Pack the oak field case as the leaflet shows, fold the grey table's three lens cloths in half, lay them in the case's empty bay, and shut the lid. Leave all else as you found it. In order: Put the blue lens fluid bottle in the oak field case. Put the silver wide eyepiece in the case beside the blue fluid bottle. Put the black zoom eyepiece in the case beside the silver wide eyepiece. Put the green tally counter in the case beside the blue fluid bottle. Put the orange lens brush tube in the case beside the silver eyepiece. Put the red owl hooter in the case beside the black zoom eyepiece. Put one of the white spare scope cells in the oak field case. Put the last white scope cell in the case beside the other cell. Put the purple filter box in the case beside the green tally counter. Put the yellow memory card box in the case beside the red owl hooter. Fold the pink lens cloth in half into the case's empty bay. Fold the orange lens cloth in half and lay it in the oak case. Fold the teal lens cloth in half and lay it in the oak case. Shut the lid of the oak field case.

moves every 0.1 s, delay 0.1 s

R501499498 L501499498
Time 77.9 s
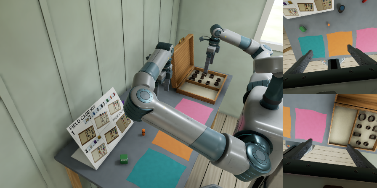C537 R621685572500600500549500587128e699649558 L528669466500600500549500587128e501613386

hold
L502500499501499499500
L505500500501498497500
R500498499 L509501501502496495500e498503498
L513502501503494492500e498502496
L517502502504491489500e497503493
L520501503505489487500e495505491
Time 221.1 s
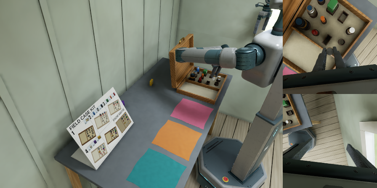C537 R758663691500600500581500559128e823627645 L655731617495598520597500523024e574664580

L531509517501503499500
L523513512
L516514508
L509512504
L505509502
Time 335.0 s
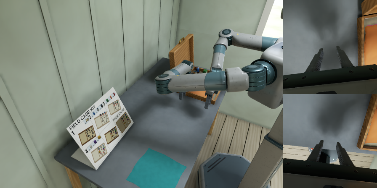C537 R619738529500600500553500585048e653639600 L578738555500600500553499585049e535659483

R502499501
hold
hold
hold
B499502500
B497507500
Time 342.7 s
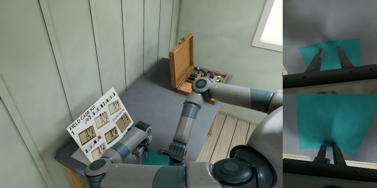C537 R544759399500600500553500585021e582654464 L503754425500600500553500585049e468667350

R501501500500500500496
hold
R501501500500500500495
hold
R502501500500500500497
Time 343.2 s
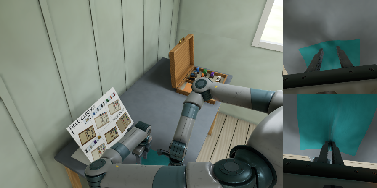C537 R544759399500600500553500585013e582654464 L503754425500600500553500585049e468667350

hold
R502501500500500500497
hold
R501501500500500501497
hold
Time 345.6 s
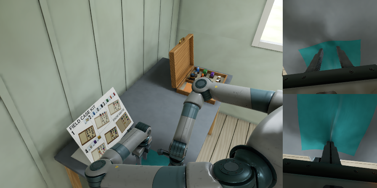C537 R544759399500600500553500585002e582654464 L503756424500600500553500585049e468667350

L502508499
L502507500
L502505500
L501503500499500500500
hold
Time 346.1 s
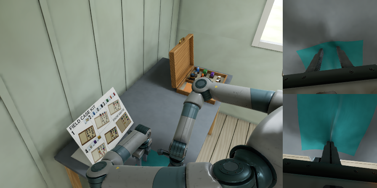C537 R544759399500600500553500585002e582654464 L503759424500600500553500585049e469669350

hold
hold
L501501500500500500496
hold
hold
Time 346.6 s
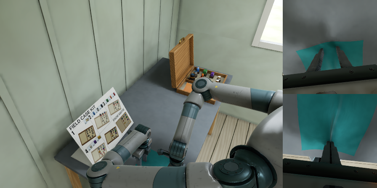C537 R544759399500600500553500585002e582654464 L503759424500600500553500585046e469669350

L501501499
L501501499500500500495
hold
L501501499500500500496
hold
L501501499500500500495
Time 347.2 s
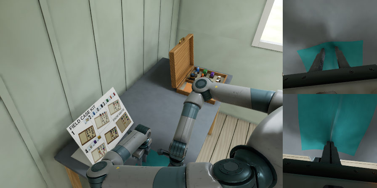C537 R544759399500600500553500585002e582654464 L503759424500600500553500585037e469669350

hold
L501501500500500500496
hold
L501501500500501500495
Le500498503
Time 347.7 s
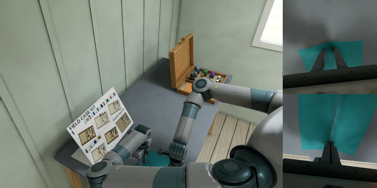C537 R544759399500600500553500585002e582654464 L503759424500600500553500585029e469669350

hold
hold
hold
hold
L501501500500500500496
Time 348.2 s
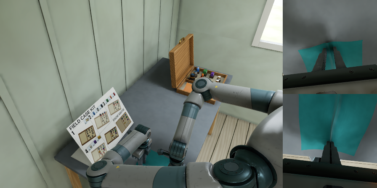C537 R544759399500600500553500585002e582654464 L503759424500600500553500585024e468669350

hold
hold
hold
L501501499500500500496
hold
hold
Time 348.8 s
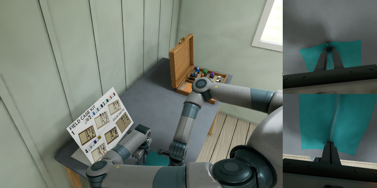C537 R544759399500600500553500585002e582654464 L503759424500600500553500585017e468669350

hold
L501501499500500500495
hold
hold
hold
L502501500499500500497
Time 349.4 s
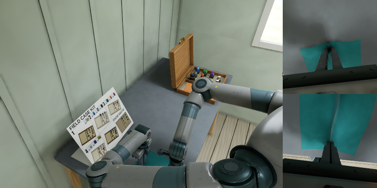C537 R544759399500600500553500585002e582654464 L503759424500600500553500585013e468669350

L502501500499500500497
hold
L501501499500500500500
L501501499500500500497
hold
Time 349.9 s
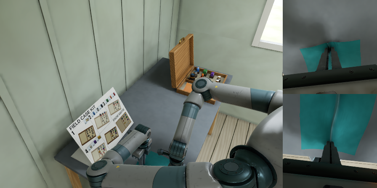C537 R544759399500600500553500585002e582654464 L503759424500600500553500585004e468669350

L501501499500500500504
L501501499500500500497
L501501499500500500497
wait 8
R501499500 L501499499
R501496500 L501496499
R501492500 L501492499
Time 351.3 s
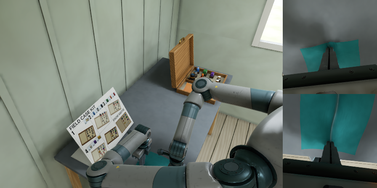C537 R544759399500600500553500585002e582654464 L503759424500600500553500585002e468669350

R502487499 L501486500
R502482499501499500500 L502481500
R502478499 L502477500
R501476500 L501475500
R501474500 L501474500
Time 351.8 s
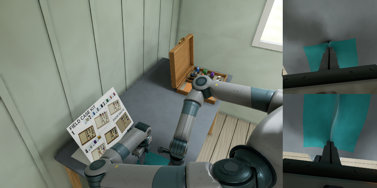C537 R544754399500600500553500585002e582650465 L503754424500600500553500585002e467666350

R501473500 L501473500
R501473500 L501473500
R502473500 L501473500
R502473499 L502473500499499500500e496485502
R502474500 L502473500e496484503
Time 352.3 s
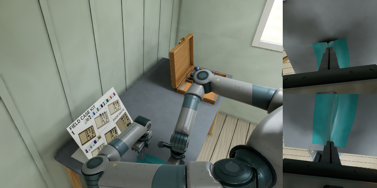C537 R544744399500600500553500585002e582643466 L503744424500600500553500585002e466661349

R501474499 L502474500
R501477500 L502476499
R501479499e500484501 L501479499
R502484500 L501483500
R501488500 L501488500
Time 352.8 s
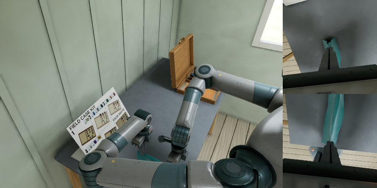C537 R544734399500600500553500585002e582636467 L503734424500600499552501585002e464656350

R502494501 L502493501
R503498503 L503498503
R505503507 L505502507
R506505510 L506505510
R508508514 L508508514
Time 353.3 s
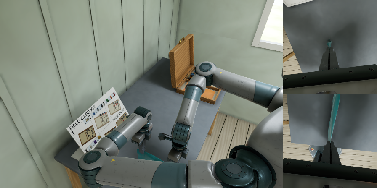C537 R544731400500600501553500585002e583633468 L503731425500600499552501585002e464655351

R510510517500499500500 L509510516
R511513518 L511512518
R511514519 L511514518
R511515519 L511515519
R511515519 L510515518
